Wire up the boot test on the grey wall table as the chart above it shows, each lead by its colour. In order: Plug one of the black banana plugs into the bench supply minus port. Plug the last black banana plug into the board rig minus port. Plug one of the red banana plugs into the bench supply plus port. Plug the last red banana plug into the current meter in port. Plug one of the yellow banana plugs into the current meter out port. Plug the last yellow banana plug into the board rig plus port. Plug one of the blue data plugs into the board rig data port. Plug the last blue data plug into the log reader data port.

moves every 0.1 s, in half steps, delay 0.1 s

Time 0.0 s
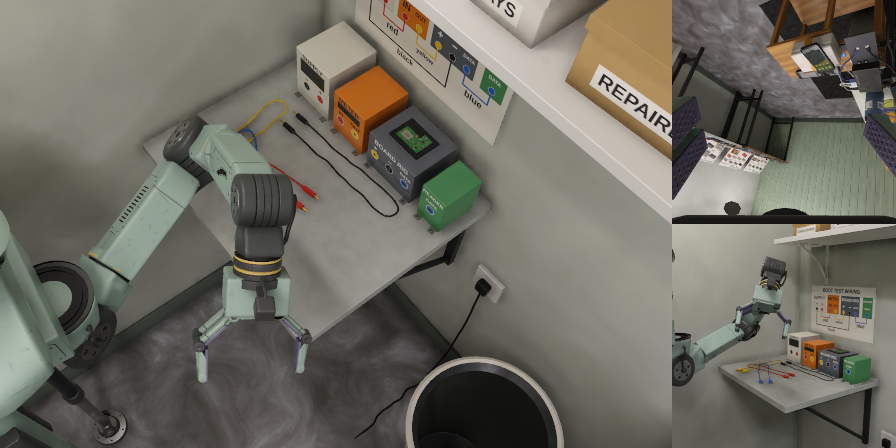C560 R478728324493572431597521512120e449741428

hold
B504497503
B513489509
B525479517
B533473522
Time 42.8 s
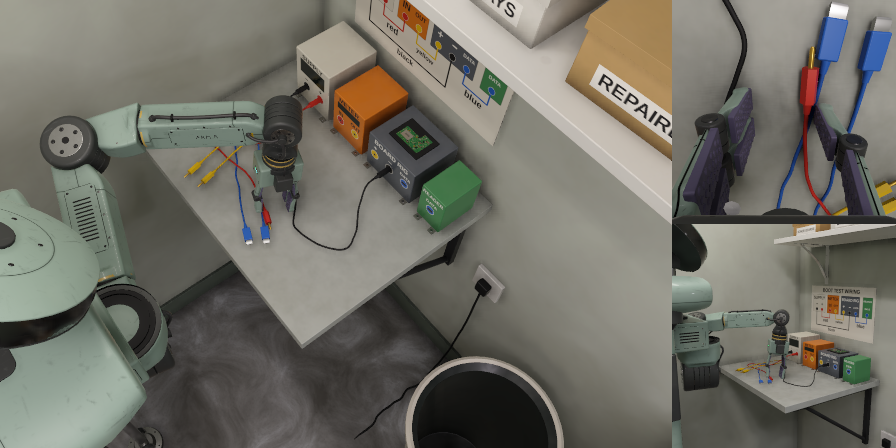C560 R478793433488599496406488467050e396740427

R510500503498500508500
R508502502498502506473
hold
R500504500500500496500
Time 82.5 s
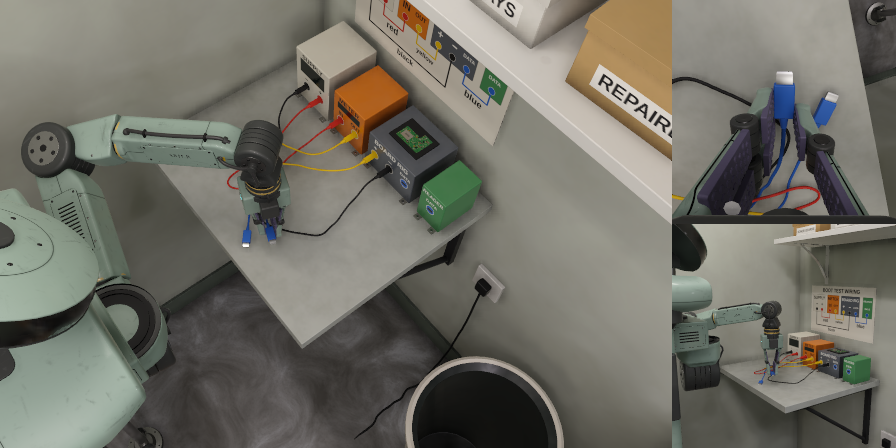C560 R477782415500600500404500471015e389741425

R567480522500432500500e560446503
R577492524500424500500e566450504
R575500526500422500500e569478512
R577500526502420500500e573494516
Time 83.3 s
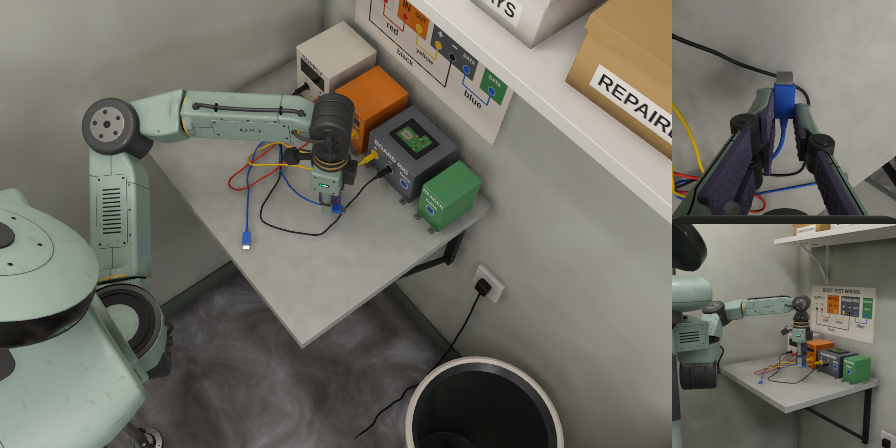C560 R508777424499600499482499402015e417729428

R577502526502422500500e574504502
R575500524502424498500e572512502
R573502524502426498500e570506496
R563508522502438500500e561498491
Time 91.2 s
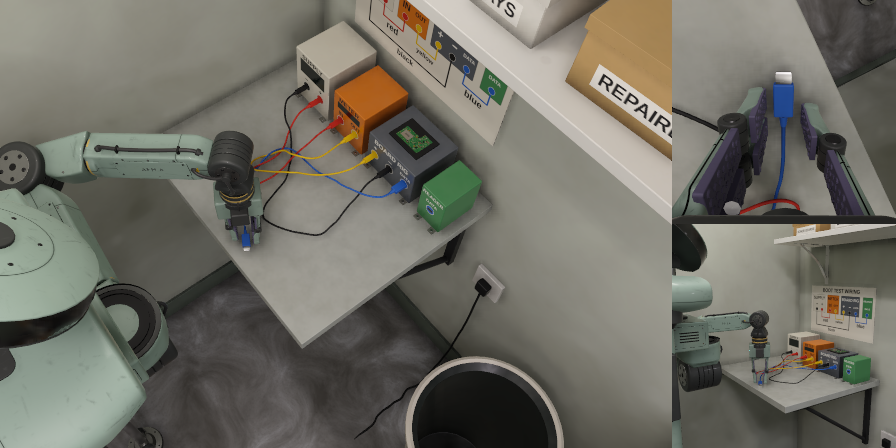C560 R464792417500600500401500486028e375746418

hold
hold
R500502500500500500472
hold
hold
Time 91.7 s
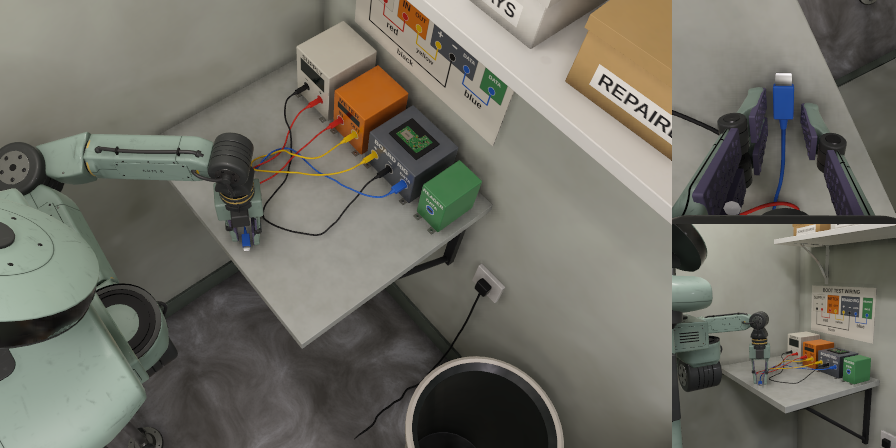C560 R464793417500600500401500486028e375747418

hold
R500500500
hold
hold
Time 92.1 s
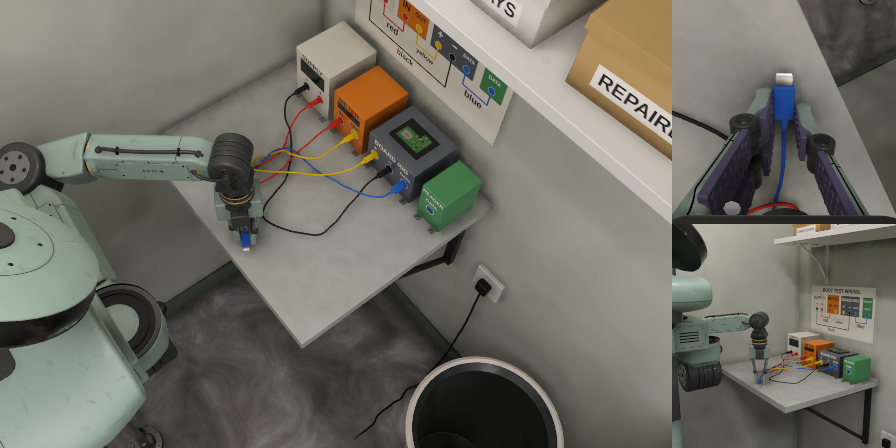C560 R464794417500600500401500486015e375747418

hold
hold
hold
R500490500
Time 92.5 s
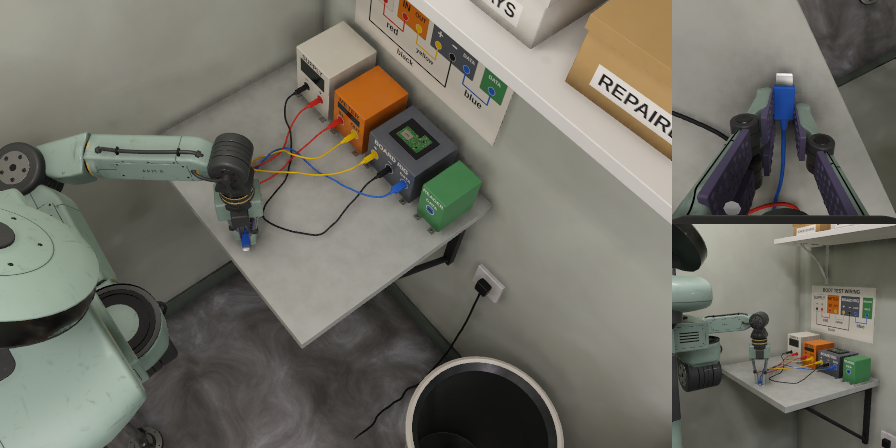C560 R464794417500600500401500486015e375747418

R500478500
R502456500500498500500e506472496
R510440501500494500500e514458497
R528436500500480500500e532446504
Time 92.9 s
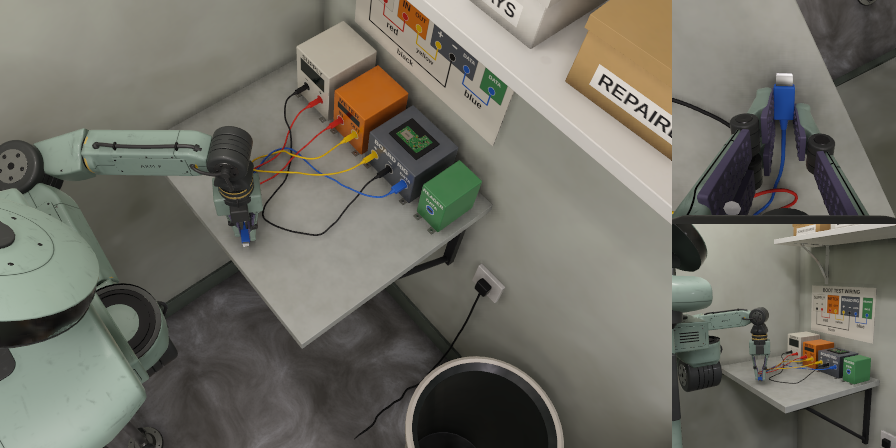C560 R464789417500600500401500485015e375744418

R550448499500462502500e553440513
R576466500500442502500e573430516
R594484501500430500500e589450525
R606494502500420498500e600472534
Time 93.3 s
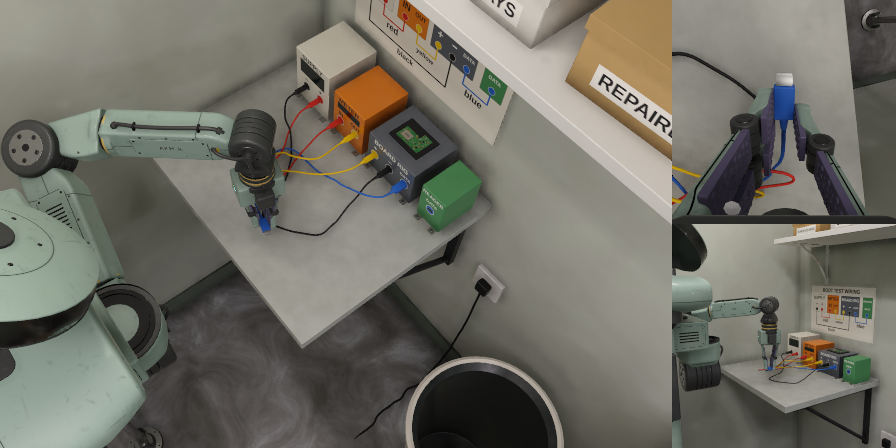C560 R476778417499600500411499455015e386732419

R610498500500418498500e608496540
R610500500502418498500e608504534
R610502500502418498500e609506526
R608502502502418498500e605506518
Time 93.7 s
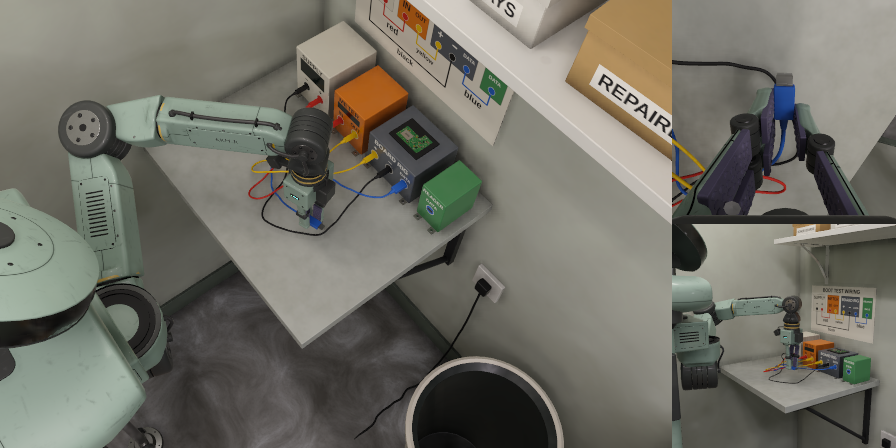C560 R499777417499600500450499413015e408728427

R606500502502418498500e605508512
R608502500502418498500e604496500
R606502500502420498500e603502494
R606500500502420498500e601512492
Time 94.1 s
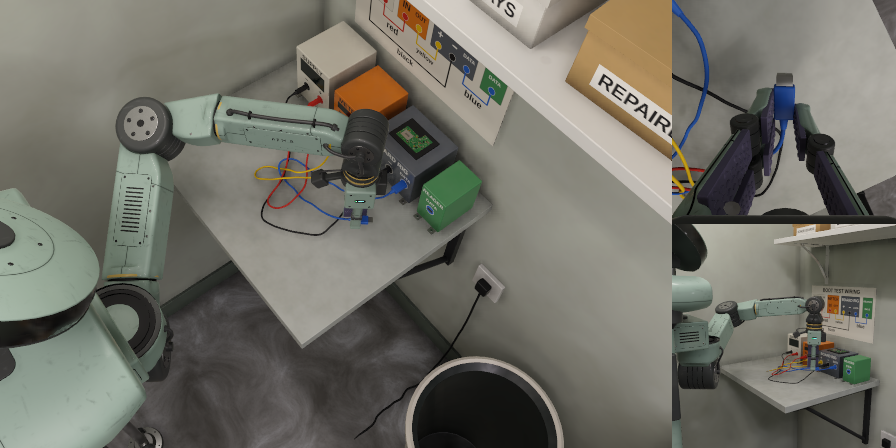C560 R518777417498600500500500400015e431729429

R604502502502422498500e599508484
R592508503502434498500e583500479
R574512506502448496500e565500482
R550520509502470496500
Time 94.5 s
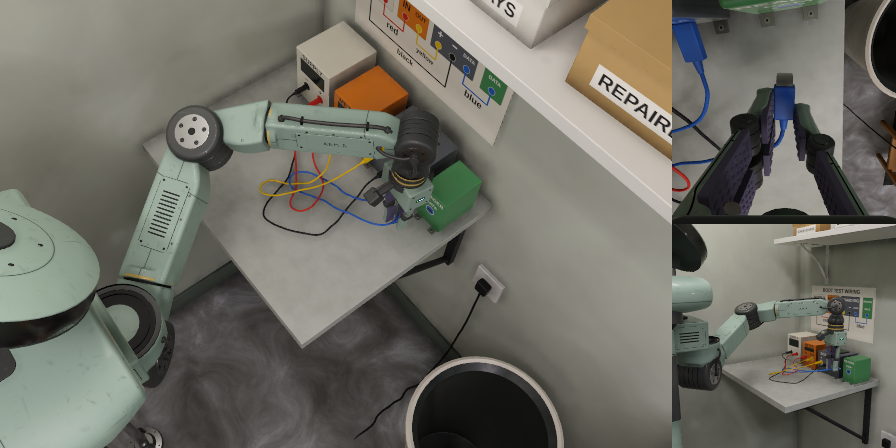C560 R541778417498600500554501416015e451729425

R529526512502486498500
R516524509
R510516509
hold
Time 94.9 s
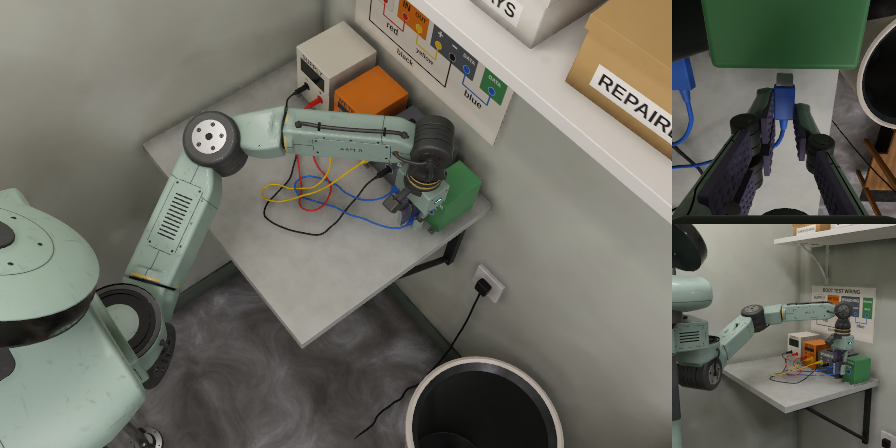C560 R547782419499600501562502422015e458731424

hold
hold
R506500502498498500500
R510498505496496502500
R510500507
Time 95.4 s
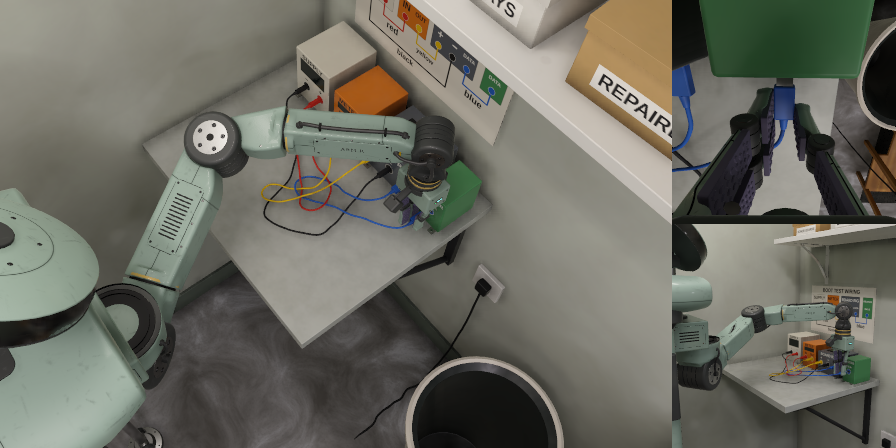C560 R548783420499600501563501422015e459732424

R510500507
R510500507
R510500507
R510500509
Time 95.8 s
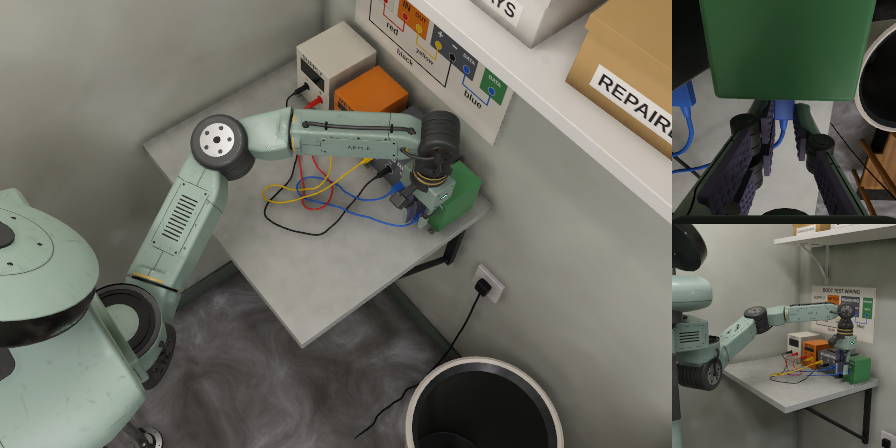C560 R550783421498600499564501423015e461733423

R511500511
R513500511
R515500511
hold
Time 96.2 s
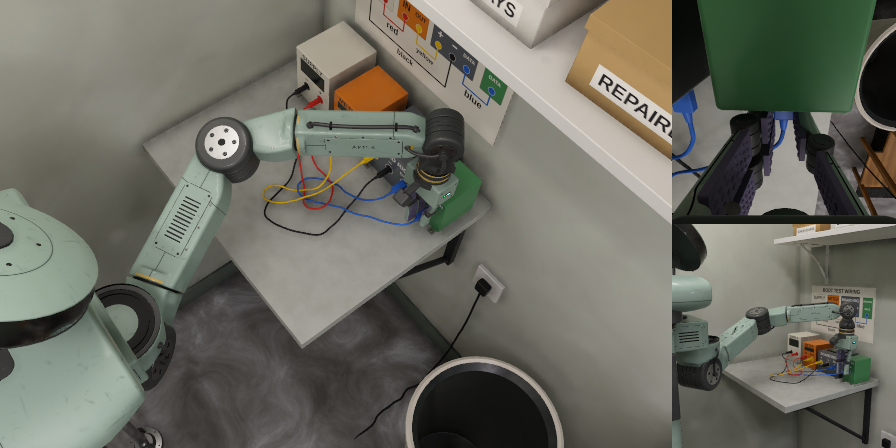C560 R551783422497600499563501423015e463734422

hold
R502500502
R496500498
hold
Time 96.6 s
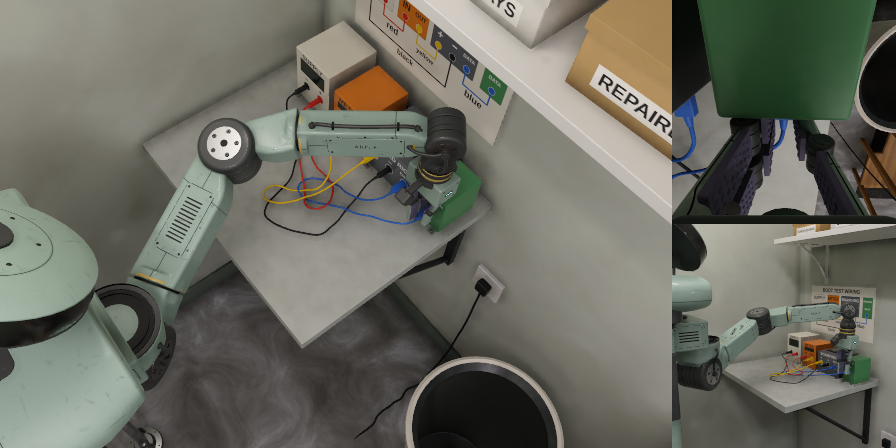C560 R551783422497600499564501423015e464734422

hold
R496500498500500502513
hold
hold
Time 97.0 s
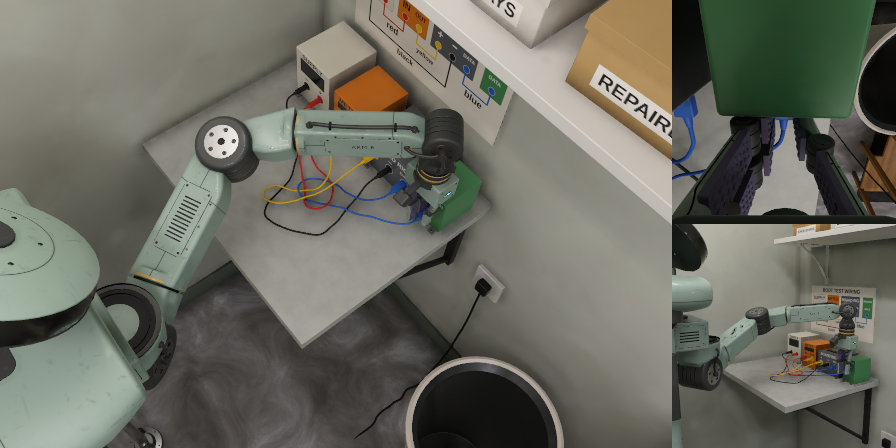C560 R551783422499600500564501423015e463734423

hold
R500500500
hold
R500498500
R500490500e498490496
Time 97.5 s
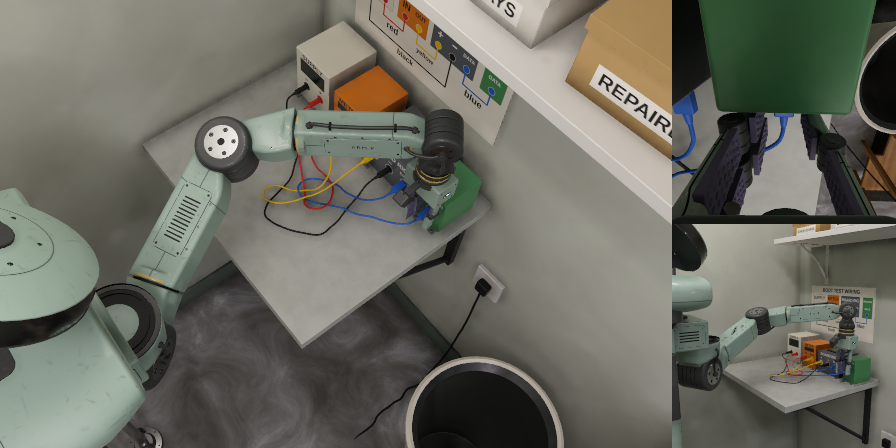C560 R551783422498600500564501423028e463734423

R500480500e500482492
R498462500500500498500
R494450498
R478450493504500492500
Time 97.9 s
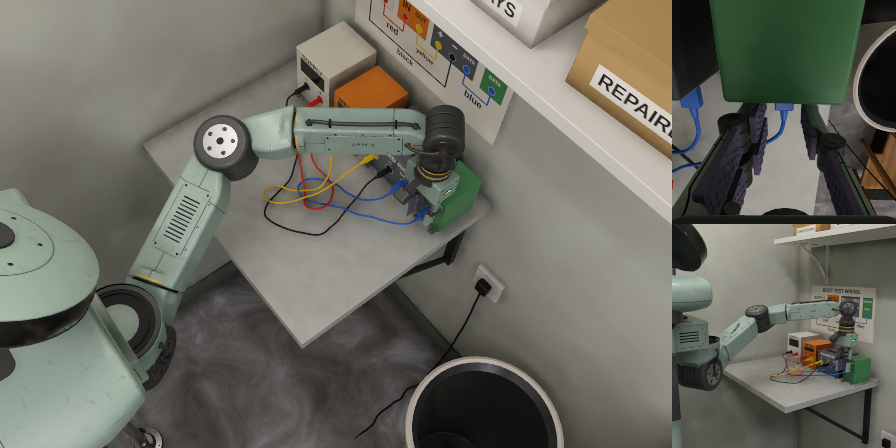C560 R551780422498600500564501423028e462731422

R461458486511500485524e435482518
R437460480517500475500e398500534
R419458473522500469540e376508537
R410458471524500465537e372520533
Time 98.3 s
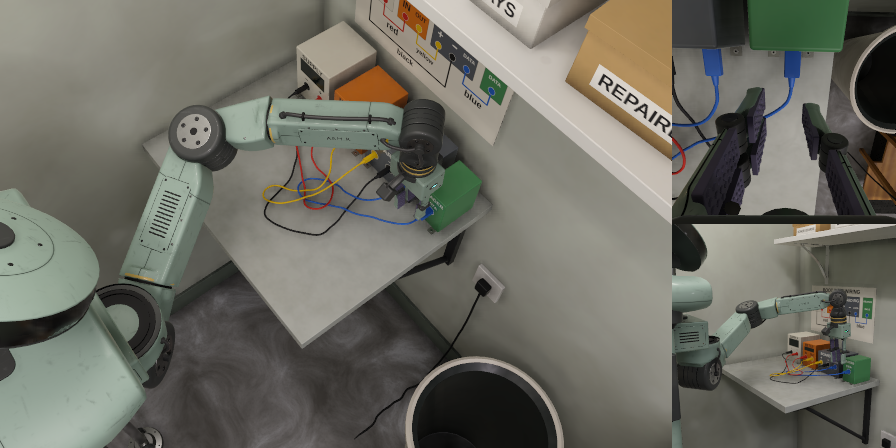C560 R543769419509599507564500423033e450728425

R408456469524500465500e373516521
R416460471522500467500e383514509
R423466474520500471500e396508498
R445476481513500481500e424506496
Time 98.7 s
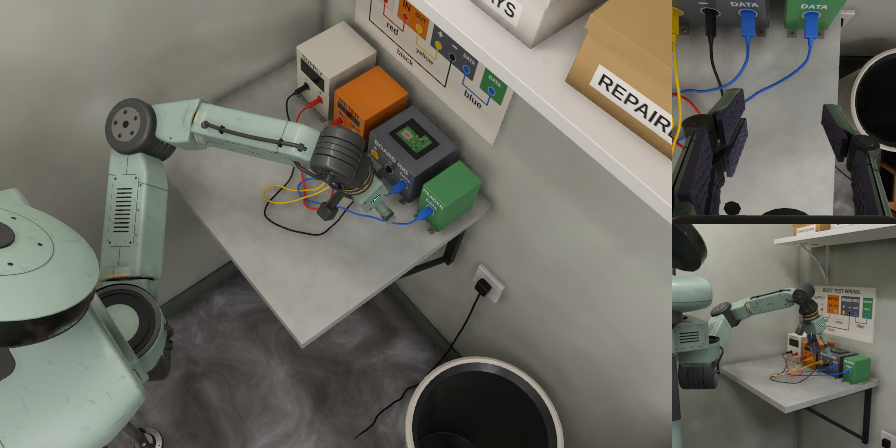C560 R525760413533591525563498423067e424731429

R467484490507500488500
R486492495
hold
hold
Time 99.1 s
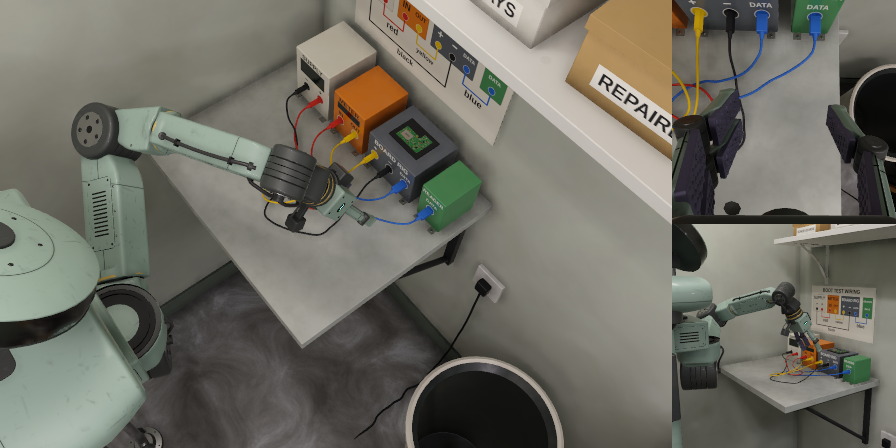C560 R516757410543585531563496422070e412732429

hold
hold
hold
hold
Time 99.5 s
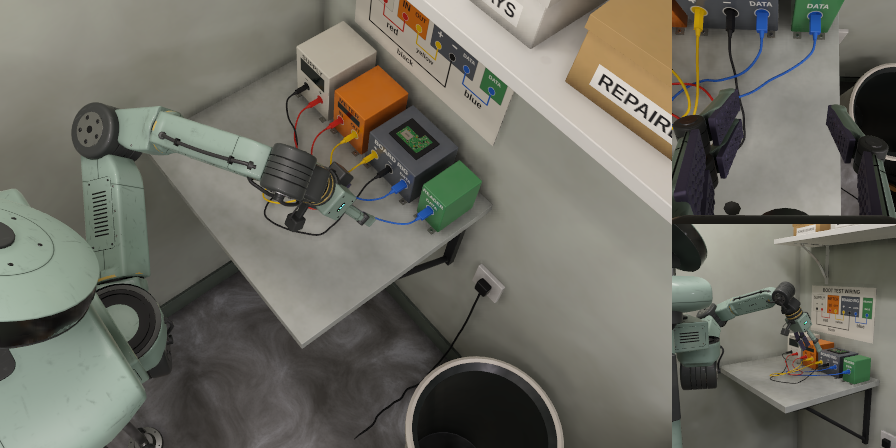C560 R516756410543585531563496422070e412732429

hold
hold
hold
hold
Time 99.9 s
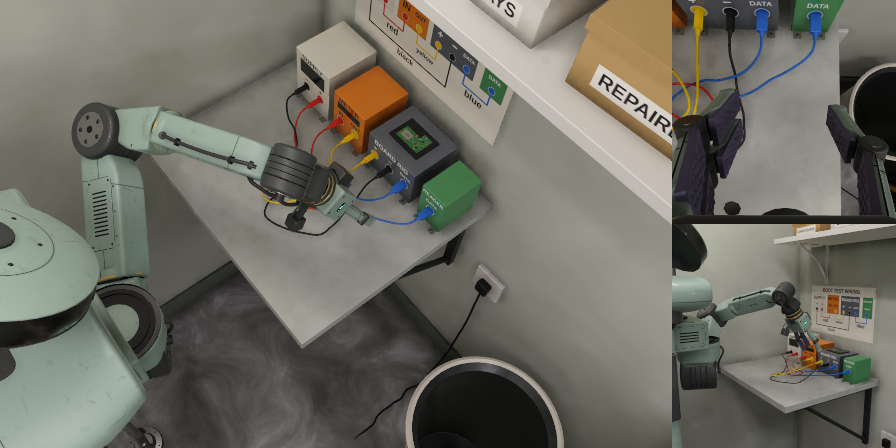C560 R516756410543585530563496422070e412732429

hold
hold
hold
hold
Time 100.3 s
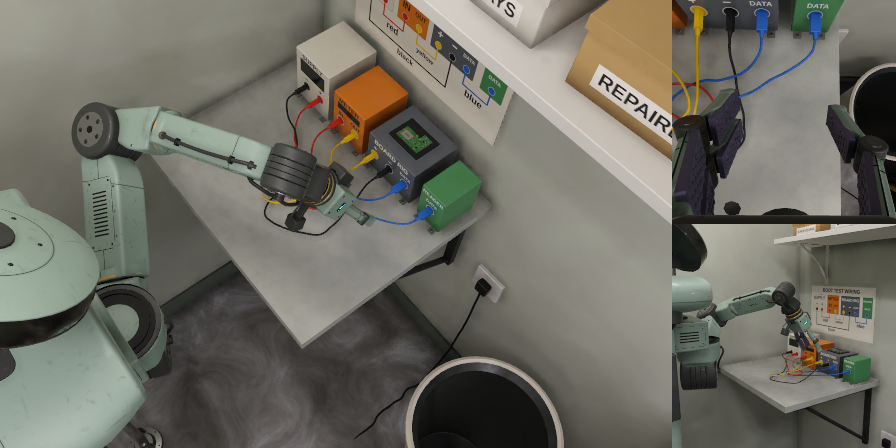C560 R516756410543585530563496422070e412732429

done
